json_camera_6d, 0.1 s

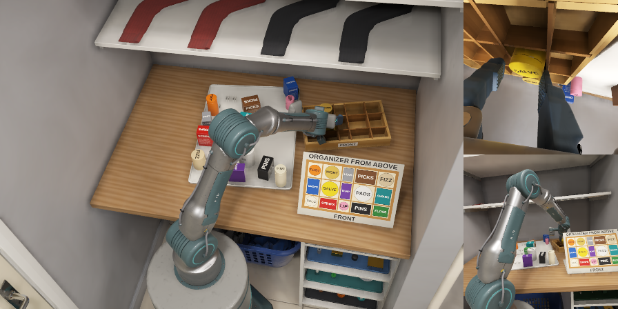R 325 -136 1907, 23 -13 96, -97 -14 21, 61. Base. Camera 1526, -9 -60 -79
{"arm": {"position": [0.325, -0.136, 1.907], "rotation": [-0.104, 0.981, 0.161, -0.968, -0.138, 0.212], "gripper": 0.061}, "base": [0.000, 0.000, 0.000]}

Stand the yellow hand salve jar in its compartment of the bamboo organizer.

{"arm": {"position": [0.325, -0.137, 1.907], "rotation": [-0.105, 0.982, 0.159, -0.967, -0.138, 0.214], "gripper": 0.070}, "base": [0.000, 0.000, 0.000]}
